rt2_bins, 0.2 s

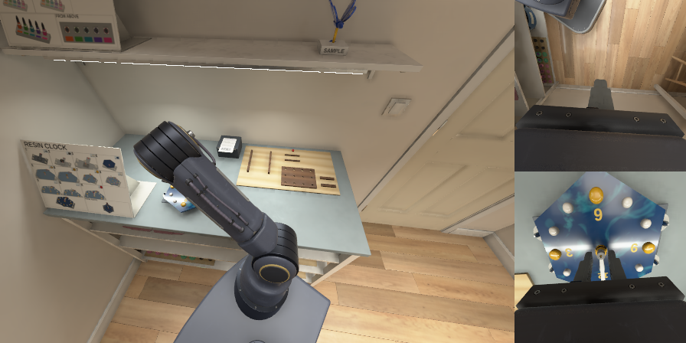R 541 -260 66, 0 -1 -100, 86 51 0, 26. L 171 380 251, 1 0 -100, -48 88 0, 0. Base. Head -54 49. Camera 18 -63 686, 39 -53 -75, -81 -59 0

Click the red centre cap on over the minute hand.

0 128 128 133 128 128 128 195 128 128 128 128 128 128 255 128 128 128 128 128
